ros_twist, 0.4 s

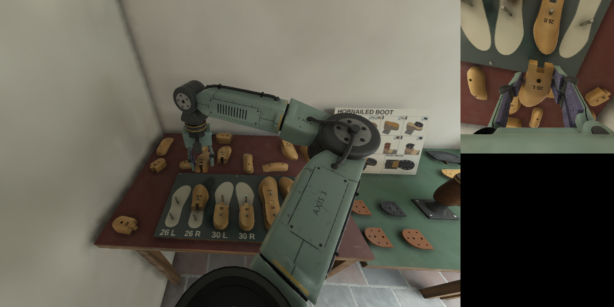R 652 122 948, 1 -1 -100, -19 98 -1, 53. Base. Camera 241 3 1352, 76 3 -65, 4 -100 0

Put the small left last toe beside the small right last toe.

twist: {linear: {x: -0.203, y: 0.146, z: -0.020}, angular: {x: 0.01, y: 0.00, z: -0.04}}
gripper: {position: 0.044}
cmd_vel: {linear: {x: 0.000, y: 0.000}, angular: {z: 0.000}}
